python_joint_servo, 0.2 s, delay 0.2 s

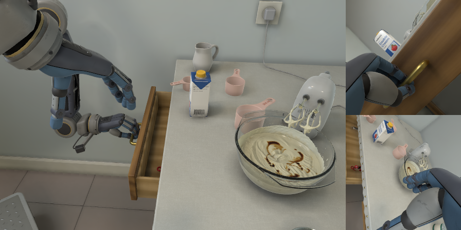R joints 55 16 -16 125 -118 -45 63, 440 -462 1003, 0 0 -100, 100 0 0, 81, tips 13 -10 103, 18 89 104, 3 90 105, -11 90 102. L joints -21 96 7 92 -21 -96 -9, 659 -181 651, 60 -53 -60, -45 40 -80, 0, tips 13 -37 102, 16 -42 103, 3 -42 102, -10 -45 101. Torso joints 535. Camera 325 -795 1237, 50 63 -59, 79 -61 1
right.servo_j([0.955, 0.274, -0.279, 2.177, -2.057, -0.784, 1.091])
right.gripper.move(0.081)
right.move_thumb(0.013, -0.010, 0.103)
right.move_index(0.018, 0.089, 0.104)
right.move_middle(0.003, 0.090, 0.105)
right.move_ring(-0.011, 0.090, 0.102)
left.servo_j([-0.375, 1.678, 0.117, 1.609, -0.360, -1.672, -0.161])
left.gripper.move(0.000)
left.move_thumb(0.013, -0.037, 0.102)
left.move_index(0.016, -0.042, 0.103)
left.move_middle(0.003, -0.042, 0.102)
left.move_ring(-0.010, -0.045, 0.101)
torso.move(0.535)

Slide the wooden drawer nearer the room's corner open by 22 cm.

right.servo_j([0.956, 0.276, -0.278, 2.178, -2.054, -0.782, 1.086])
left.servo_j([-0.359, 1.658, 0.061, 1.846, -0.376, -1.834, -0.191])
left.move_thumb(0.017, -0.065, 0.086)
left.move_index(0.016, -0.028, 0.096)
left.move_middle(0.004, -0.038, 0.100)
left.move_ring(-0.010, -0.043, 0.100)
torso.move(0.536)
